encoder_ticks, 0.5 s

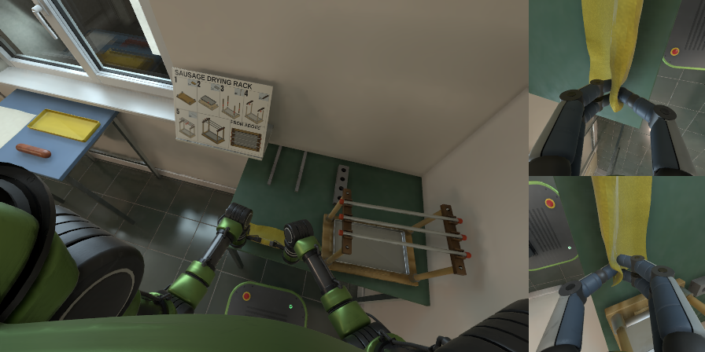R joints -34 -9 87 14 -95 37, 335 -48 858, 31 -2 -95, 95 -7 31, 0, tips 0 -7 143, 12 8 145, -12 8 145. L joints -14 -13 91 4 -99 10, 350 154 858, 31 -2 -95, -95 7 -31, 0, tips 0 7 142, 12 -7 144, -12 -7 145. Torso joints 835. Base. Camera 98 14 1824, 49 10 -86, 20 -98 0
1658,1945,3038,2204,963,2475,0,0,-7,143,12,8,145,-12,8,145,1884,1896,3082,2088,918,2162,0,0,7,142,12,-7,144,-12,-7,145,835,0,0,2048

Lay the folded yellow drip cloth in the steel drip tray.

1575,1860,3203,2089,1047,2540,0,0,2,139,12,1,142,-12,0,142,1854,1775,3268,2052,1046,2215,0,0,1,139,12,0,142,-12,-1,142,835,0,0,2048
